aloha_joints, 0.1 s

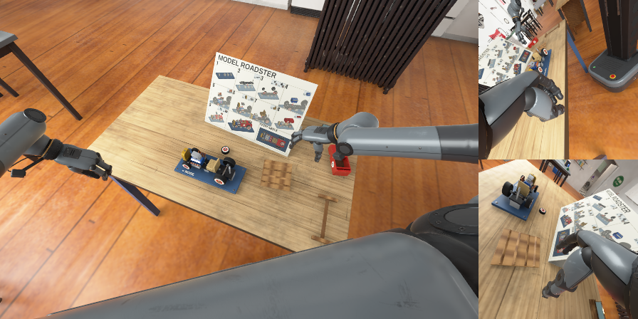R joints 32 88 -73 111 75 -13 -2, 487 -345 108, 1 0 -100, 79 61 1, 86, tips 17 -5 124, 28 98 125, 6 98 125, -13 40 67. L joints 43 55 -49 54 112 -82 -105, 548 387 104, -1 1 -100, 17 98 1, 11, tips 17 -41 123, 25 -68 125, 6 -68 125, -14 -43 56. Torso joints 794. Base. Head -13 58. Camera 118 -15 735, 52 -12 -85, -22 -98 0
[0.758, 0.962, -0.862, 0.942, 1.946, -1.430, -1.835, 0.11, 0.017, -0.041, 0.123, 0.025, -0.068, 0.125, 0.006, -0.068, 0.125, -0.014, -0.043, 0.056, 0.557, 1.544, -1.268, 1.941, 1.301, -0.226, -0.039, 0.89, 0.017, -0.005, 0.124, 0.028, 0.098, 0.125, 0.006, 0.098, 0.125, -0.013, 0.040, 0.067, 0.794, 0.000, 0.000, 0.000, -0.219, 1.007]

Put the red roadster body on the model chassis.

[0.758, 0.963, -0.862, 0.943, 1.946, -1.429, -1.834, 0.11, 0.017, -0.041, 0.123, 0.026, -0.067, 0.125, 0.006, -0.068, 0.125, -0.013, -0.042, 0.056, 0.621, 1.557, -1.268, 1.869, 1.832, -0.299, -0.589, 0.89, 0.017, -0.004, 0.124, 0.029, 0.098, 0.125, 0.006, 0.098, 0.125, -0.013, 0.040, 0.067, 0.794, 0.000, 0.000, 0.000, -0.216, 1.006]
